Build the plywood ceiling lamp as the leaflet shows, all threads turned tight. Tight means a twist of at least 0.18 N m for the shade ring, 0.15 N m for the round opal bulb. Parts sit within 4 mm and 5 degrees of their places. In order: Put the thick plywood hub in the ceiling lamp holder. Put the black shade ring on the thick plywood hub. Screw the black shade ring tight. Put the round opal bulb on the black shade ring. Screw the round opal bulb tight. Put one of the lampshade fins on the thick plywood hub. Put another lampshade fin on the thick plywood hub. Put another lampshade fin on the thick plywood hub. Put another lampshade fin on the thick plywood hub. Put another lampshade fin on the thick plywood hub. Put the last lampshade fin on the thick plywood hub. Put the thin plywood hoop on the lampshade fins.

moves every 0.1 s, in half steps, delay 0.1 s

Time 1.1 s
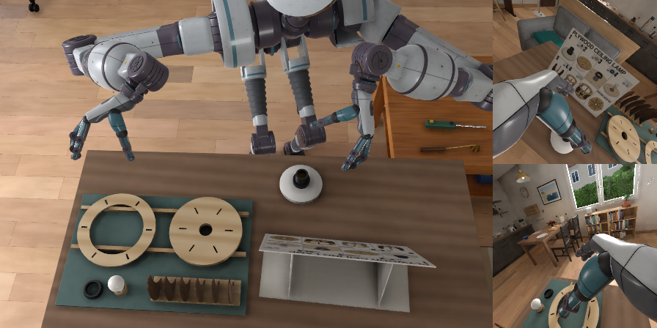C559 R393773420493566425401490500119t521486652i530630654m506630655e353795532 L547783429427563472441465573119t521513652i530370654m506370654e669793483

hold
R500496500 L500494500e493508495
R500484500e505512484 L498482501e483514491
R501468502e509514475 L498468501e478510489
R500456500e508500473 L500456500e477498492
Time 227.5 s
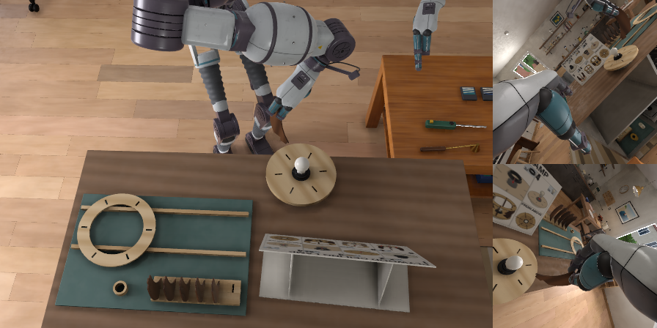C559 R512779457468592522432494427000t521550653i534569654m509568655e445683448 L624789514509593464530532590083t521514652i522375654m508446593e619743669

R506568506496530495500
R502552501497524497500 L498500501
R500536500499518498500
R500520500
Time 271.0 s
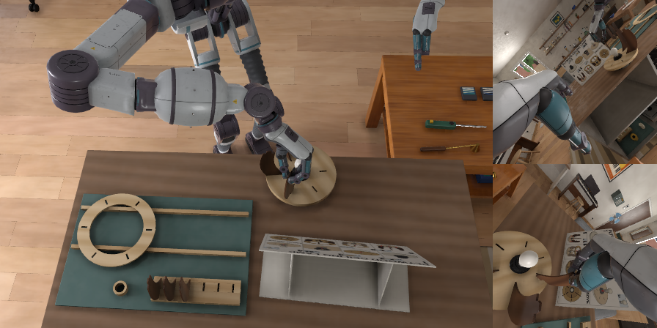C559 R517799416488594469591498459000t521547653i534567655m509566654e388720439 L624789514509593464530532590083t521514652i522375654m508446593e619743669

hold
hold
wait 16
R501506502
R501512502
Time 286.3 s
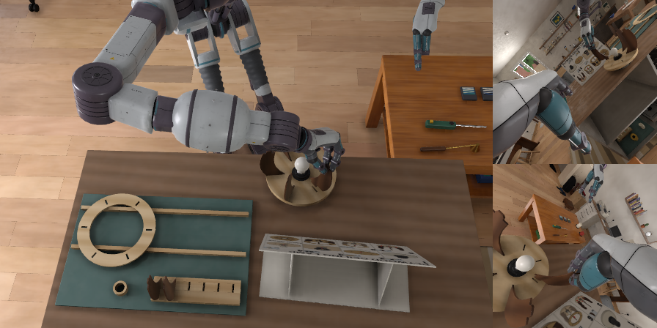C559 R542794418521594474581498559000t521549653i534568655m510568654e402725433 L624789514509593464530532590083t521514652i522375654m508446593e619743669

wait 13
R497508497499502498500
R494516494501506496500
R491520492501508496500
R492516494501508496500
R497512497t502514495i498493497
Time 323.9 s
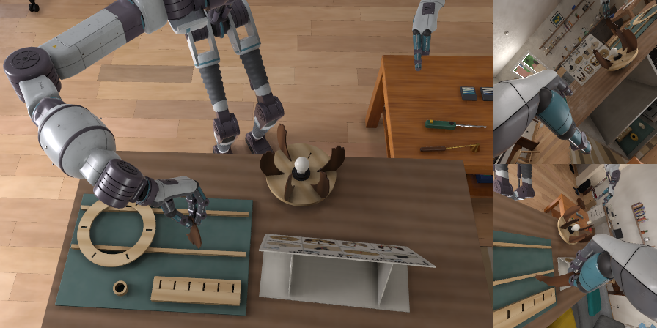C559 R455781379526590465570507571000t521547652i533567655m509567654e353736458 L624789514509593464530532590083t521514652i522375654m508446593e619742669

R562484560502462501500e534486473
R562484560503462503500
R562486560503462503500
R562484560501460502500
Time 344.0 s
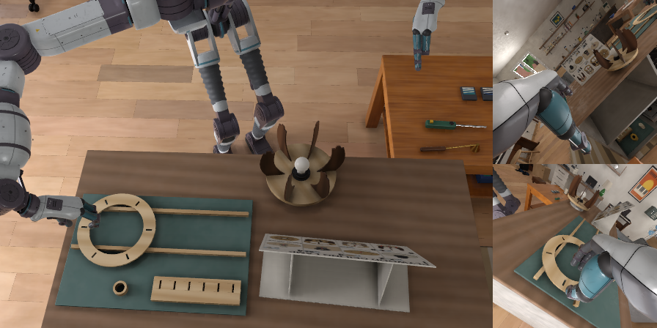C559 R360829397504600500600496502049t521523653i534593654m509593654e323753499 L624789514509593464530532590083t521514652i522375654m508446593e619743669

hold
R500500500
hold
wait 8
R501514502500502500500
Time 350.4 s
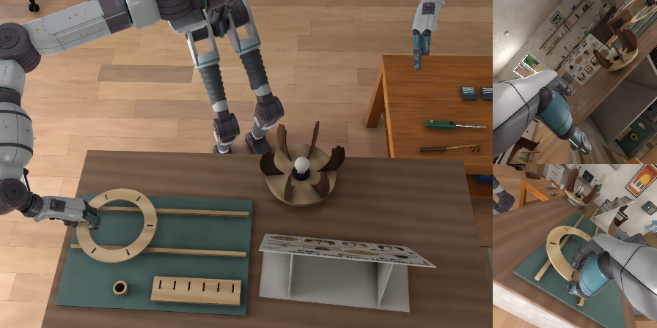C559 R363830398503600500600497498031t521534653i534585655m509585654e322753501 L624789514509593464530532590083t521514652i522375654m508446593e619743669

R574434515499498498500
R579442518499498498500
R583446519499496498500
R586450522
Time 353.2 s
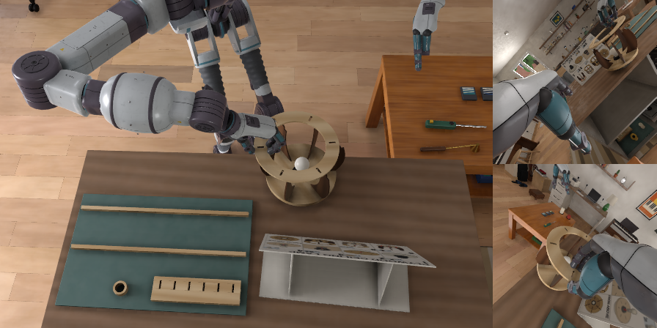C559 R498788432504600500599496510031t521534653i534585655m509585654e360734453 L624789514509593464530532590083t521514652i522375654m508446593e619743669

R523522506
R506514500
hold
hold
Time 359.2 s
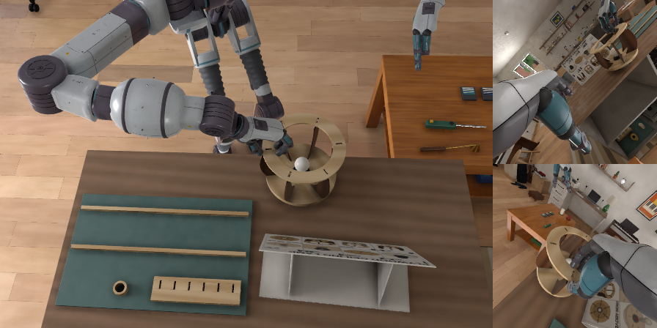C559 R502795434507600501599493510031t521534653i534585655m509585654e363735450 L624789514509593464530532590083t521514652i522375654m508446593e619743669

R500498500500500500500
hold
Rt502525493
hold
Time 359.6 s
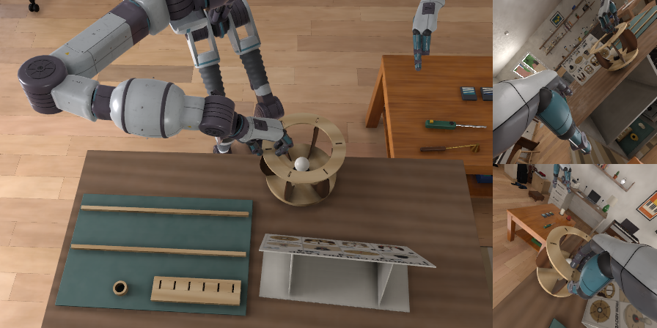C559 R502795434506600501599494510031t521534653i534584655m509585654e363735450 L624789514509593464530532590083t521514652i522375654m508446593e619743669

hold
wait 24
R500502500
R501506502500500500500
R502510501
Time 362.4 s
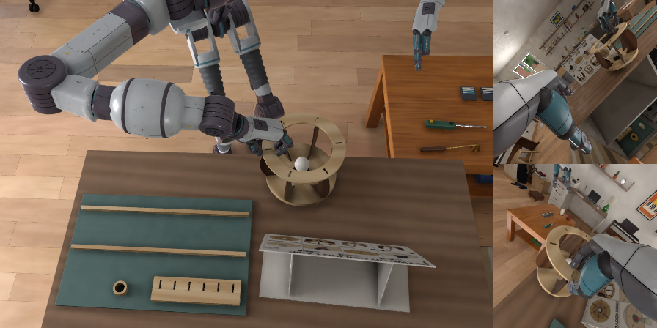C559 R502795434506600501599494510031t521533653i534584655m509585654e363735450 L624789514509593464530532590083t521514652i522375654m508446593e619743669

R502510499
R500508500500500500500
R500508500
R500508500
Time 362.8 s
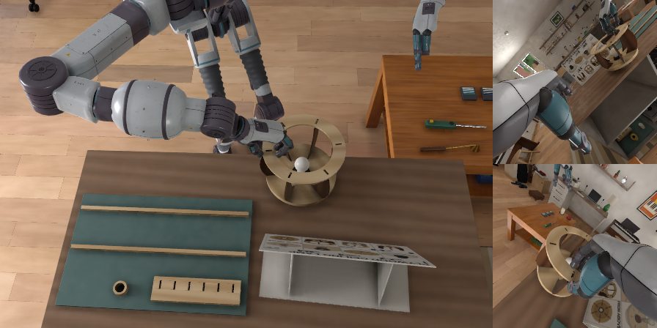C559 R502797434506600501599494510031t521533653i534584655m509585654e364736450 L624789514509593464530532590083t521514652i522375654m508446593e619743669

R500506500
hold
hold
hold
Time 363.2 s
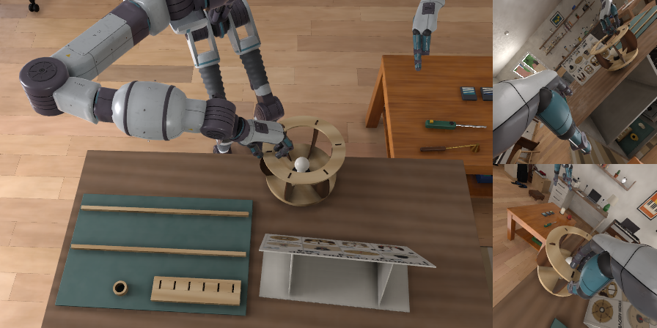C559 R503798434506600501599494510031t521533653i534584655m509585654e364736449 L624789514509593464530532590083t521514652i522375654m508446593e619743669

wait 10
Rt503526492i499487496
hold
R500494500
R500488500501500502500
R500484500
R502482499502500501500
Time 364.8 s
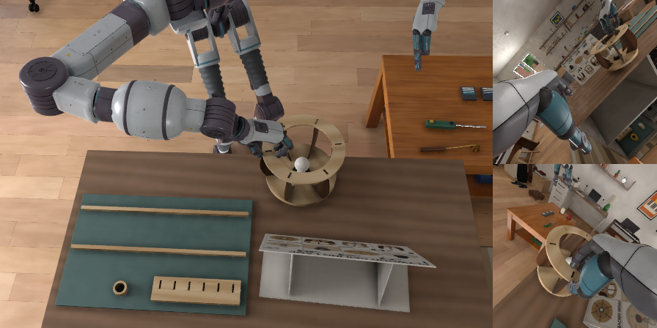C559 R502797434505600501599494510031t521533653i534584654m509585654e364736449 L624789514509593464530532590083t521514652i522375654m508446593e619743669

R502488499505502503500e506484498
R501498498506502505500e511488495
R501500498506500505500
hold
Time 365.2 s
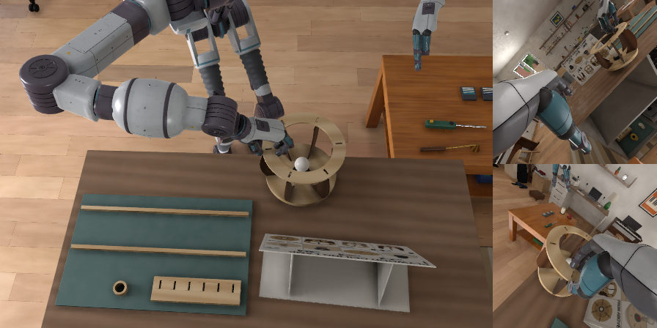C559 R503795434503600504600497509031t521533653i534583654m509585654e365734449 L624789514509593464530532590083t521514652i522375654m508446593e619744669

hold
hold
hold
R500500500
hold
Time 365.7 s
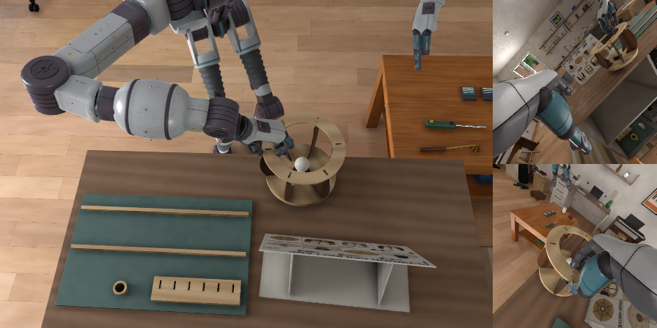C559 R503795434502600505600498510031t521533653i534584654m509585654e366734448 L624789514509593464530532590083t521514652i522375654m508446593e619743669

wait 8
Rt504527492
hold
hold
R500496500498502499500
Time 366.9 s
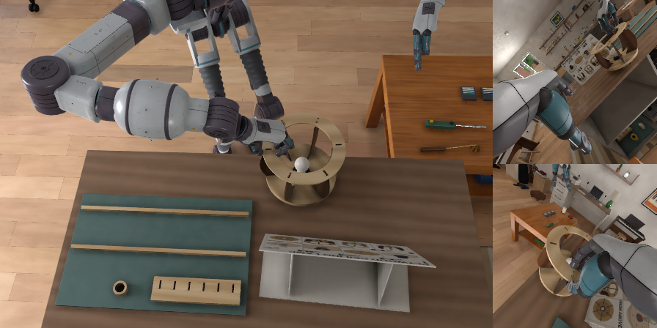C559 R503795434502600505600498510031t521533653i534584654m509585654e366734448 L624789514509593464530532590083t521514652i522375654m508446593e619743669

R498492501
R499496502494500495500
R499504502492500494500
hold
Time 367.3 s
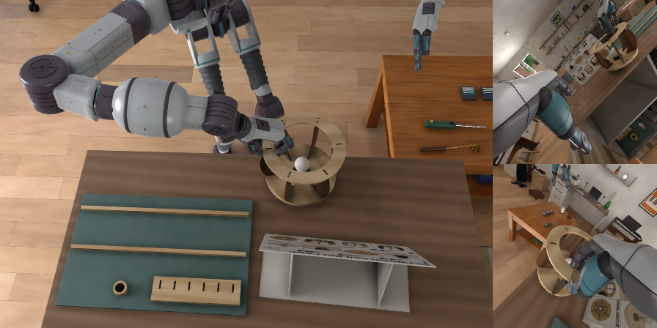C559 R503794434504600502600496509031t521533653i534584654m509585654e365733449 L624789514509593464530532590083t521514652i522375654m508446593e619743669

R500502500
hold
hold
hold
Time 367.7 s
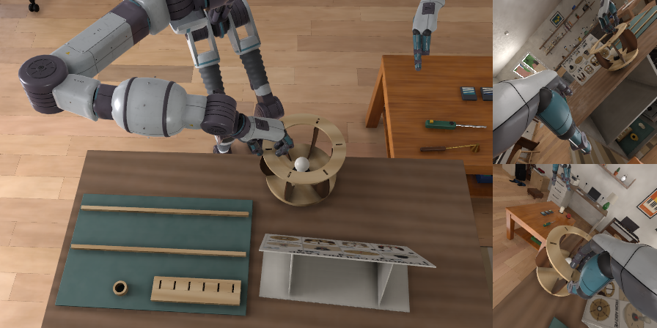C559 R503795434505600501600495509031t521533653i534584654m509585654e364734449 L624789514509593464530532590083t521514652i522375654m508446593e619743669

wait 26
R500500500500498500500
R499500498
hold
R500500500
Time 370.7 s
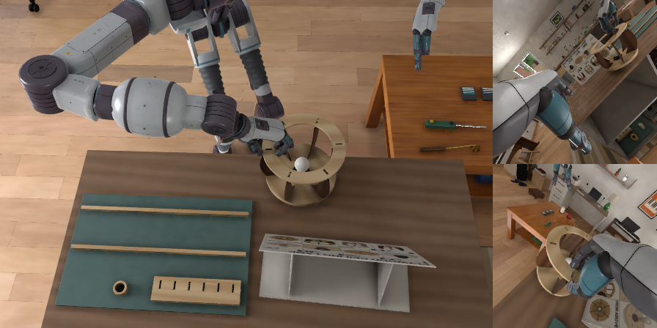C559 R503795434504600500599496510031t521533653i534584654m509585654e364734449 L624789514509593464530532590083t521514652i522375654m508446593e619743669

hold
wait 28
R500504500500498500500
R500508500
R502510499
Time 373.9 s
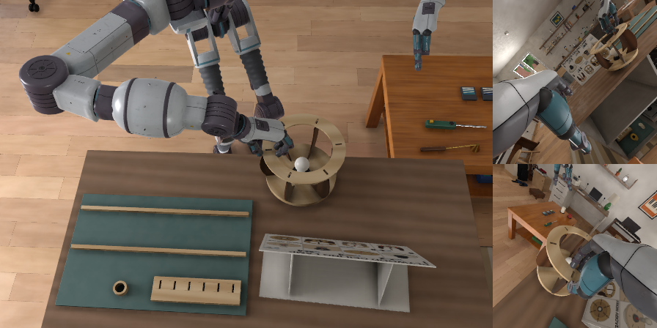C559 R503796434504600501599496511031t521533653i534584654m509585654e365734449 L624789514509593464530532590083t521514652i522375654m508446593e619743669

R502508499
R500508500
R500506500
R500504500
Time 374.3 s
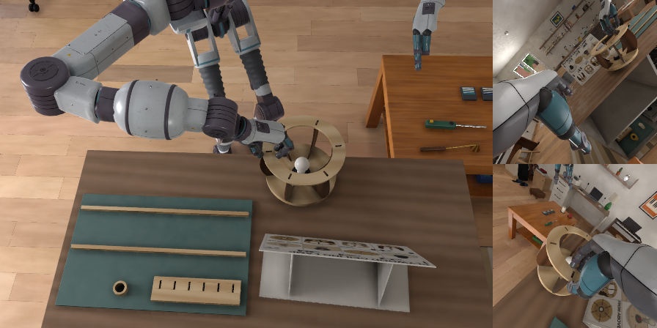C559 R503798434504600501599496511031t521533653i534584654m509585654e365735449 L624789514509593464530532590083t521514652i522375654m508446593e619743669

hold
hold
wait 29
R500502500
R500506500
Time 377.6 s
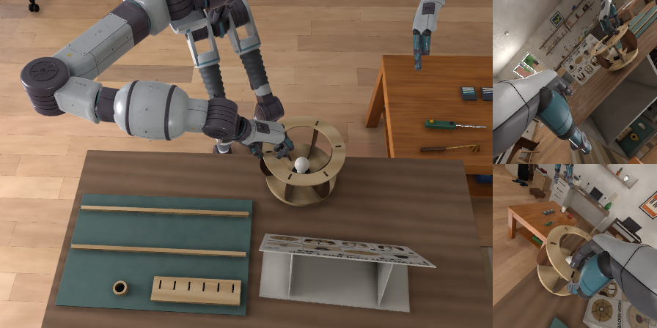C559 R503798434504600501599496511031t521533653i534584654m509585654e365735449 L624789514509593464530532590083t521514652i522375654m508446593e619743669

R500508500
R500506500t502520495i499490498m499490497
R500504500t500507498i500497499m500497499
Rt500499500i500501500m500501500
hold
Ri500501500m500501500
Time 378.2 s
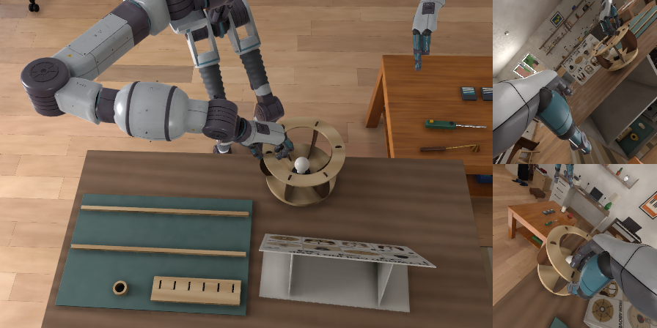C559 R503799434504600500599496511033t521532653i534585654m509585654e365736449 L624789515509593464530532590083t521514652i522375654m508446593e619743669

Rt500499500i500501500m500501500
Rt500498500i500503500m500503500
Rt500492500i500507500m500507500
Rt500491500i500507500m500508500
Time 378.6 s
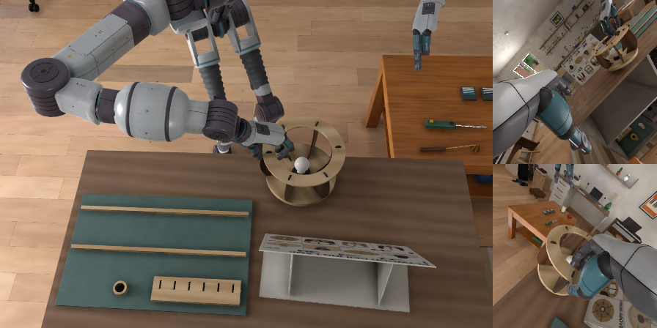C559 R503800434504600501599496511036t521530653i534587654m509587654e365736449 L624789514509593464530532590083t521514652i522375654m508446593e619743669

Rt500494500m500504500
hold
Ri499500500
hold
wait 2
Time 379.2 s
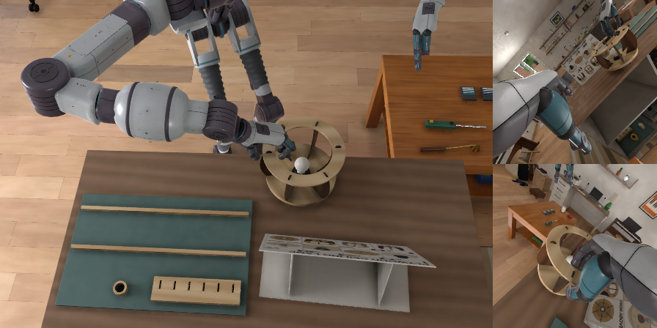C559 R503800434504600501599496511051t521522653i533593654m509594654e365736449 L624789514509593464530532590083t521514652i522375654m508446593e619743669

R500480500e499486502
R498456501
R494438500498500501500
R485432500494500502500
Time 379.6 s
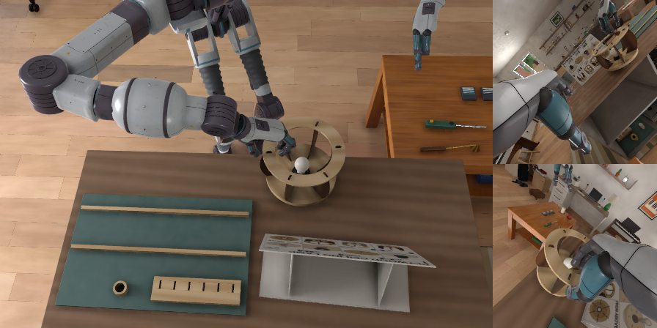C559 R502792434504600500599496511051t521522653i533593654m509594654e364733450 L624789514509593464530532590083t521514652i522375654m508446593e619743669

R470424499487500500500e474476525
R456422499482500501500e460476535
R452428500480500502500e461478537
R456440501480500502500
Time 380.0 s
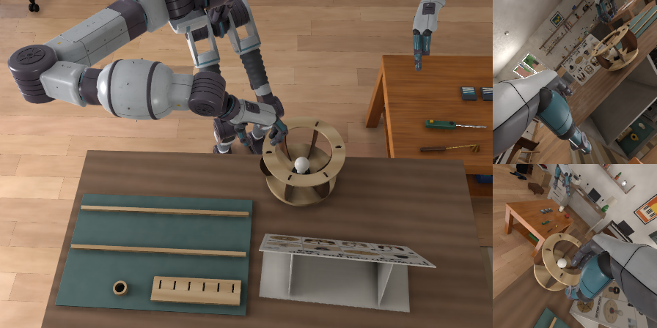C559 R495778433504599490599497511051t521522653i533593654m509594654e359729454 L624789514509593464530532590083t521514652i522375654m508446593e619743669

R466452500484500503500
R476470497490500503500
R489484497
R498494499498500501500
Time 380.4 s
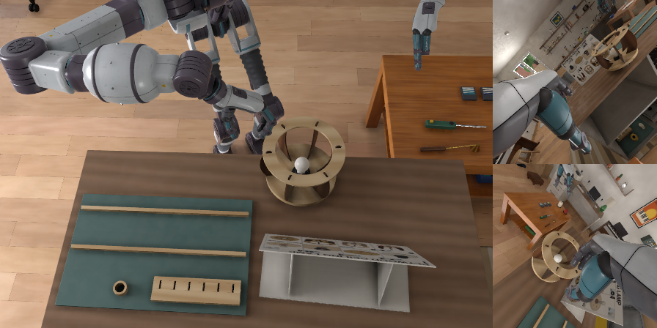C559 R489768433503598480599499511051t521522653i533593654m509594654e353728460 L624789514509593464530532590083t521514652i522375654m508446593e619743669

hold
hold
hold
hold
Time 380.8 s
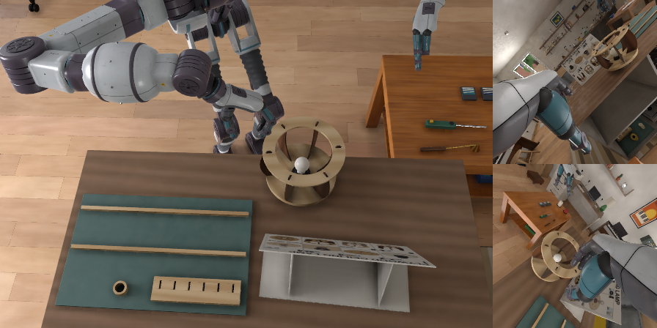C559 R489768433503598479599500511051t521522653i533593654m509594654e352728460 L624789514509593464530532590083t521514652i522375654m508446593e619743669

hold
hold
hold
hold
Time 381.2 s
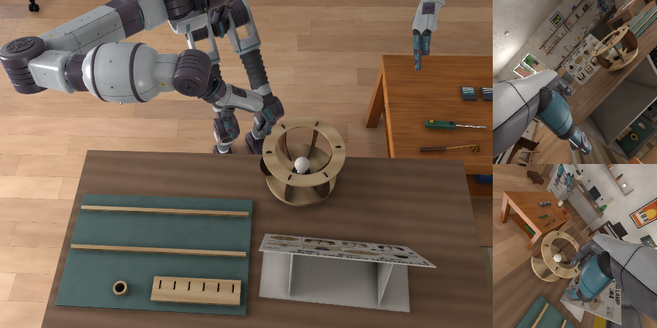C559 R489768433503598479599500511051t521522653i533593654m509594654e352728460 L624789514509593464530532590083t521514652i522375654m508446593e619743669

hold
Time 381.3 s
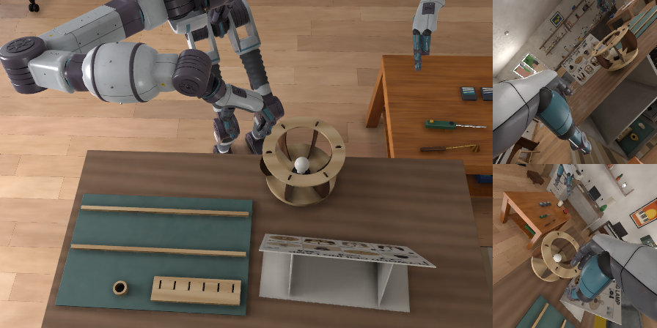C559 R489768433503598479599500511051t521522653i533593654m509594654e352728460 L624789514509593464530532590083t521514652i522375654m508446593e619743669

hold
hold
hold
hold
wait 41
done
